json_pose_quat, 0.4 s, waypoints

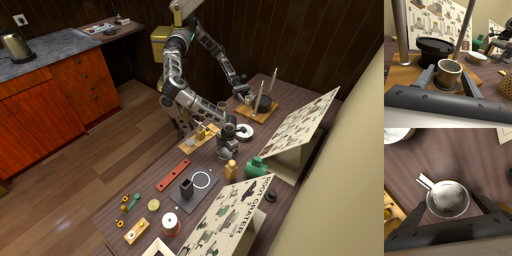R 372 -533 27, 0 0 -100, 69 -73 0, 110. L 491 -99 51, 49 -86 -13, -87 -49 0, 65. Base. Camera 341 -1164 846, -15 68 -72, 98 18 -4
{"right": {"position": [0.372, -0.533, 0.027], "rotation": [0.000, 0.929, 0.369, -0.001], "gripper": 0.110}, "left": {"position": [0.491, -0.099, 0.051], "rotation": [0.334, 0.649, -0.377, 0.570], "gripper": 0.065}, "base": [0.000, 0.000, 0.000]}

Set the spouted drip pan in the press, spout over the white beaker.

{"right": {"rotation": [0.000, 0.931, 0.365, -0.001], "gripper": 0.089}, "left": {"position": [0.491, -0.100, 0.051]}}
